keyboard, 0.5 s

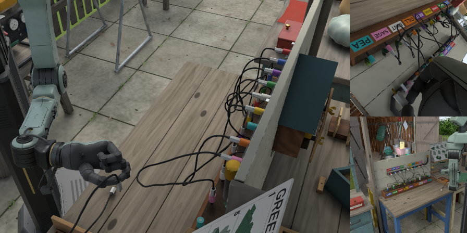R -129 719 560, 69 -16 -70, 72 21 66, 0, tips 23 42 130, 25 63 131, 8 53 76, -14 52 68. Base. Camera 980, 0 68 74, 100 0 0

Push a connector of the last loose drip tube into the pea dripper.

> d100 f37 s27 i1 q3 j2
